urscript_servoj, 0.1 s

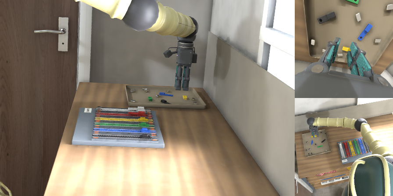R joints 64 33 104 69 70 81 70, 888 -235 67, 0 1 -100, 58 81 0, 31. Torso joints 831. Base. Camera -390 -1676 509, 59 77 -26, 80 -59 6
servoj([1.1093, 0.5816, 1.8131, 1.2084, 1.2283, 1.4161, 1.2292])
rq_move(183)
set_torso([0.831])
set_base([0.000, 0.000, 0.0000])

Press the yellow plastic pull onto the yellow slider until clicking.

servoj([1.1063, 0.5522, 1.8027, 1.1590, 1.2147, 1.3897, 1.2250])
set_base([0.000, 0.000, -0.0002])
